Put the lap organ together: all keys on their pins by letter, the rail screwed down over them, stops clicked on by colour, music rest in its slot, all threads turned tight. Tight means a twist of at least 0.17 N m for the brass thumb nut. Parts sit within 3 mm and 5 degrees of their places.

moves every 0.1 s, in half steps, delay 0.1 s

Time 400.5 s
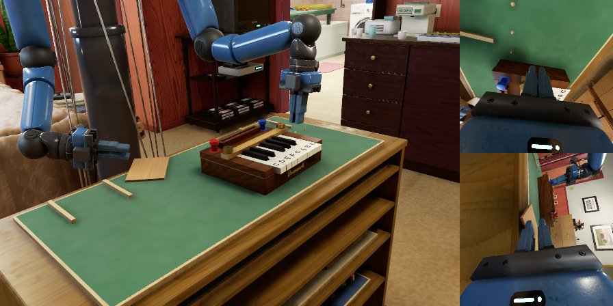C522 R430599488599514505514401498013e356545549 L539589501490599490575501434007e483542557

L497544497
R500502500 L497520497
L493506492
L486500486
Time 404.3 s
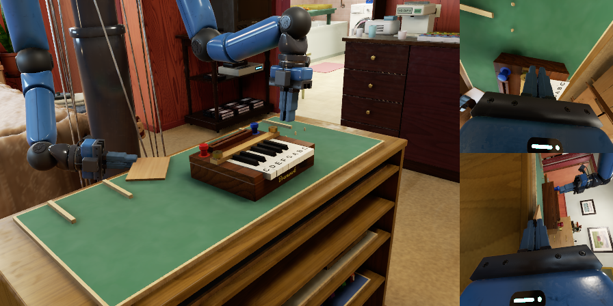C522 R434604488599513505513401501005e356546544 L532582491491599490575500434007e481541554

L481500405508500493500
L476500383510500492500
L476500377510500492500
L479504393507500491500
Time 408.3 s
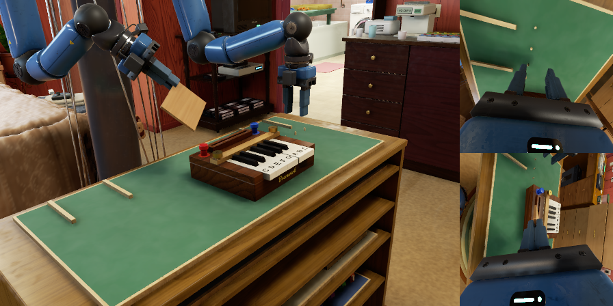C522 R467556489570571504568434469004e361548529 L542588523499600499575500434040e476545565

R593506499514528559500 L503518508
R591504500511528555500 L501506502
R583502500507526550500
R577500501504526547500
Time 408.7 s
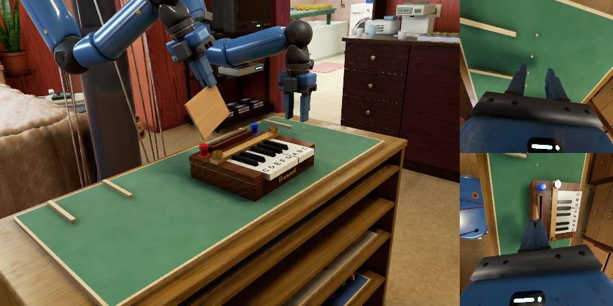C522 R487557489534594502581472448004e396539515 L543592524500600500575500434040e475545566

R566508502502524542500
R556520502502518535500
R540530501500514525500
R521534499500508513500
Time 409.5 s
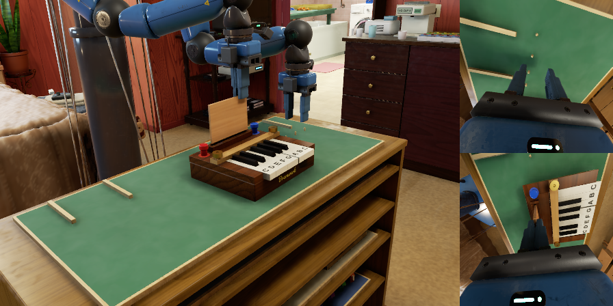C522 R503565489501600499575499433004e426516511 L542592524500600500575500434040e475545566

hold
hold
hold
R500500500
hold
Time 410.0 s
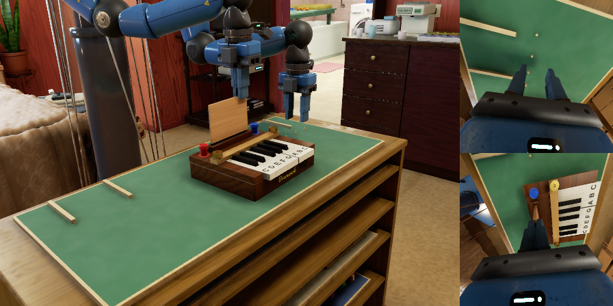C522 R503565489501600499575499433004e426517511 L543592524500600500575500434040e475545566

R503498501
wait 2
R498500501
hold
R497498499501500502500
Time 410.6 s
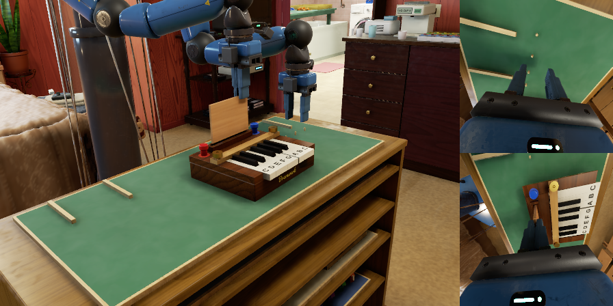C522 R503565489501600499575499433004e426516511 L543592524500600500575500434040e475545566

R499496498503500501500
R500496500
hold
R498502501
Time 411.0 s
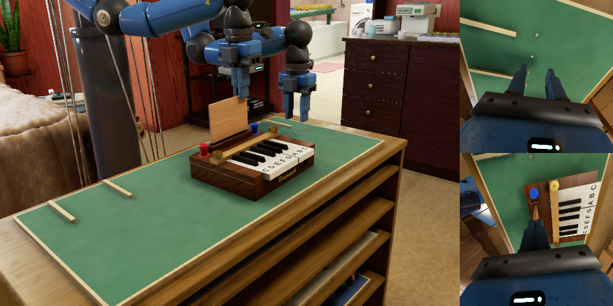C522 R503565489500600501575500433004e427516511 L543592524500600500575500434040e475545566

R498506501
R498510501
R500514500
R500516500
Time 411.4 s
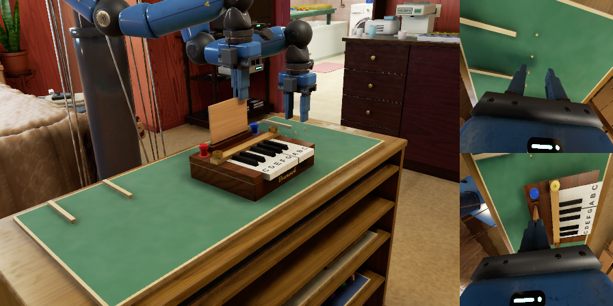C522 R503566489500600501575500433004e426516511 L543592524500600500575500434040e475545566

R500514500
R500510500
R500506500
hold
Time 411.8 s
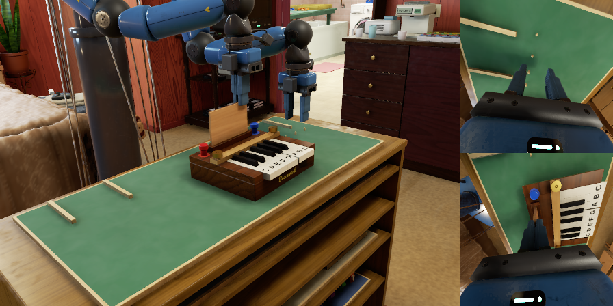C522 R503569489500600501575500433004e426516511 L543592524500600500575500434040e475545566

hold
hold
R500500500501500502510
R500500500501500502506
hold
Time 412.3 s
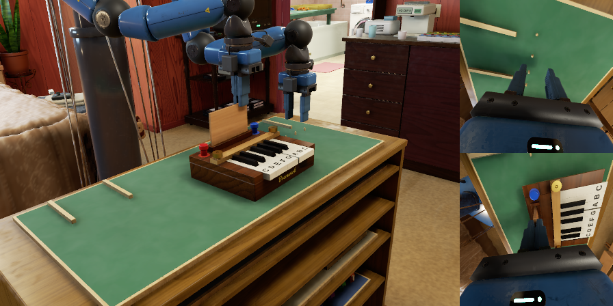C522 R503570489500600501575501433004e427516511 L543592524500600500575500434040e475545566

hold
hold
hold
hold
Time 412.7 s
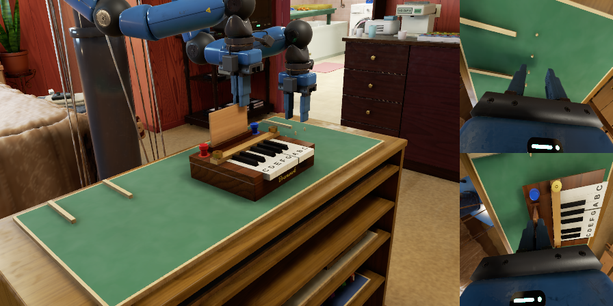C522 R503570489499600501575501433014e427516511 L543592524500600500575500434040e475545566

hold
hold
hold
hold
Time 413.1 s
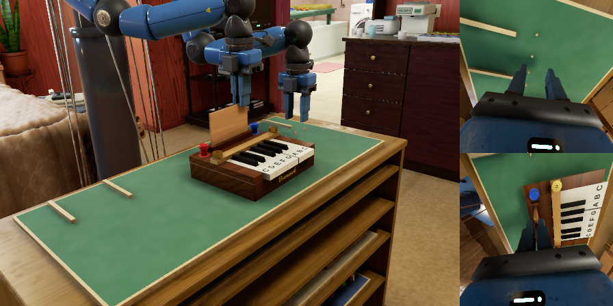C522 R503570489499600501575501433010e427516511 L543592524500600500575500434040e475545566

hold
hold
hold
hold
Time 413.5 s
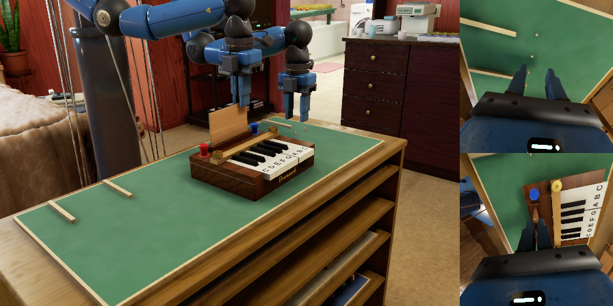C522 R503570489499600501575501433010e427516511 L543592524500600500575500434040e475545566

hold
hold
hold
R500498500
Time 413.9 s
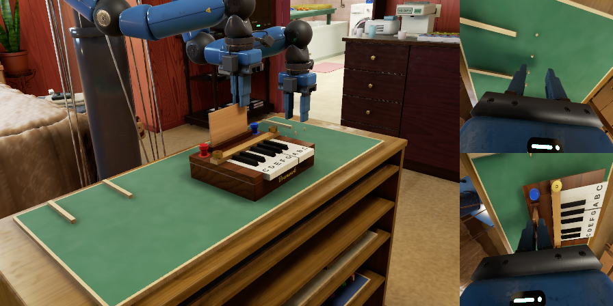C522 R503570489499600501575501433010e427516511 L543592524500600500575500434040e475545566

R500496500
R500492500
R500486500
R500482500
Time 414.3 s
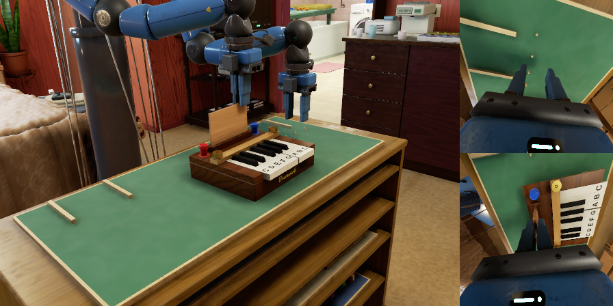C522 R503569489499600501575501433010e427516511 L543592524500600500575500434040e475545566

R498482501
R498486501
R500492500
R500494500
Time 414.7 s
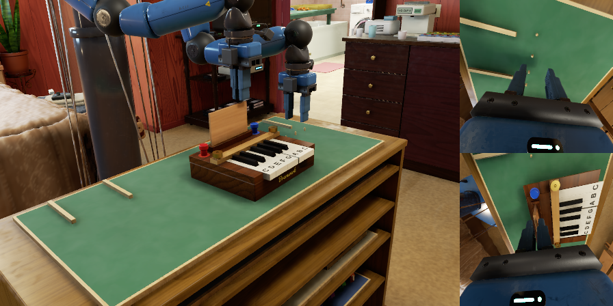C522 R503566489499600501575501433010e427516511 L543592524500600500575500434040e475545566

hold
hold
R500500500
hold
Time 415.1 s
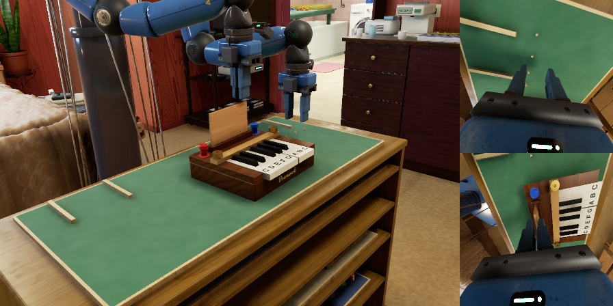C522 R503565489499600501575501433010e427515511 L543592524500600500575500434040e475545566

R498498501
R491498503499500498500
R475500509499500496500
R446502521497500492500
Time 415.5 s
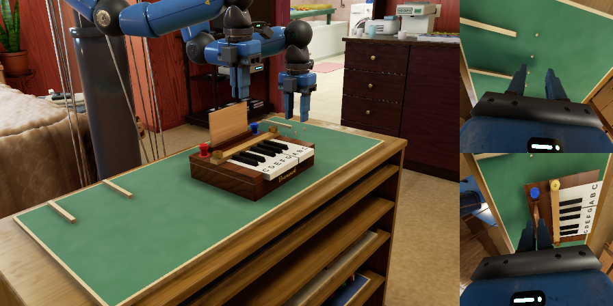C522 R502565489500600501575501433010e426517511 L543592524500600500575500434040e475545566

R418508533497500491530
R394528542
R384548543
R399564538500502506500
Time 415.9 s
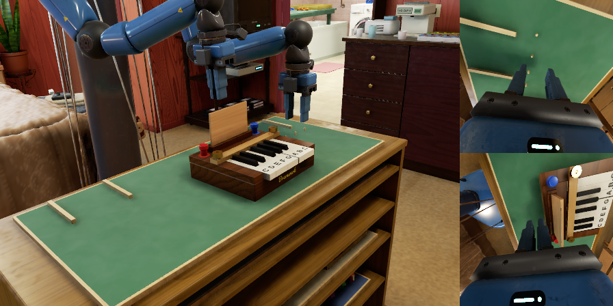C522 R486567496505600499575495434010e409532517 L543592524500600500575500434040e475545566

R423570529501502510500
R457556517503500508500
R481536507
R494516502501500502500
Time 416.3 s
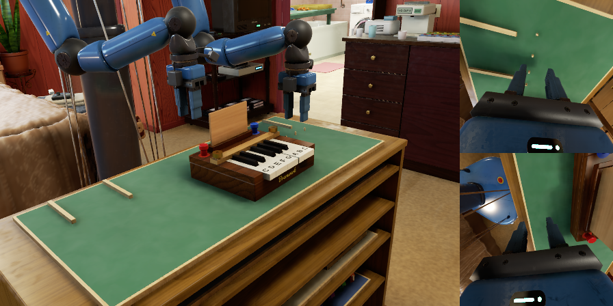C522 R469581502501600499574499433040e393541522 L542592524500600500575500434040e475545566

R498504501
hold
hold
R500500500
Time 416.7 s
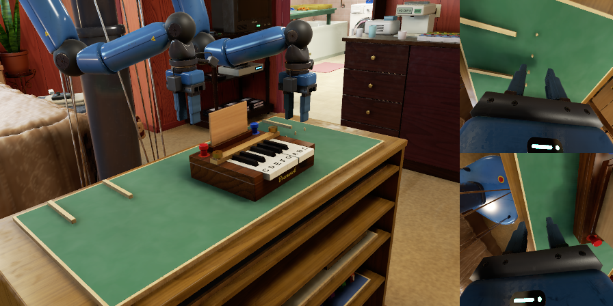C522 R468583502500600500574500433040e393541522 L543592524500600500575500434040e475545566

hold
hold
hold
hold
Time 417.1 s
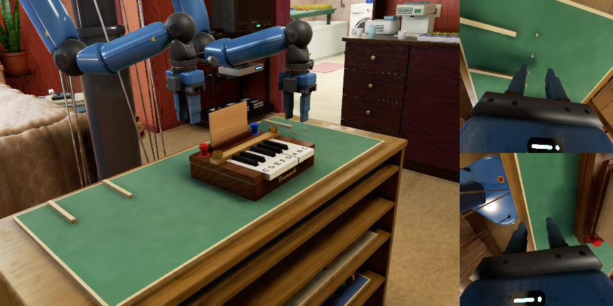C522 R468583502500600500574500433040e393541522 L543592524500600500575500434040e475545566

hold
hold
hold
hold
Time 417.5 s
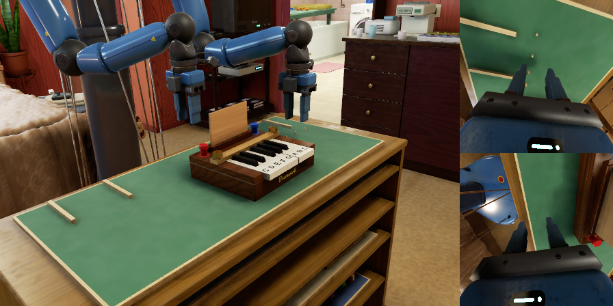C522 R468583502500600500574500433040e393541522 L543592524500600500575500434040e475545566

done
